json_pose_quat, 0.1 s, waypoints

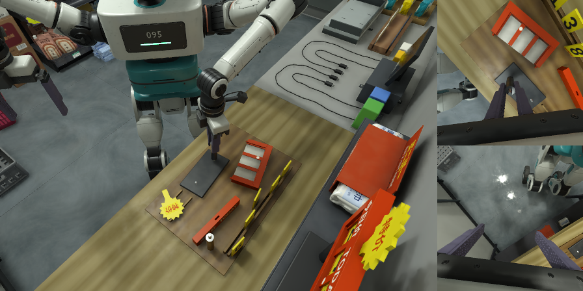R 382 -335 260, 0 0 -100, 0 100 0, 128. L 449 152 104, 0 0 -100, 97 26 0, 21. Base. Camera 969 95 796, -60 8 -80, 14 99 0
{"right": {"position": [0.382, -0.335, 0.260], "rotation": [0.000, 0.000, -1.000, 0.000], "gripper": 0.128}, "left": {"position": [0.449, 0.152, 0.104], "rotation": [0.001, 0.609, 0.793, 0.000], "gripper": 0.021}, "base": [0.000, 0.000, 0.000]}

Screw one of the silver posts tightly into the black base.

{"right": {"position": [0.382, -0.335, 0.261]}, "left": {"position": [0.449, 0.152, 0.100], "rotation": [0.001, 0.610, 0.793, 0.000], "gripper": 0.015}}
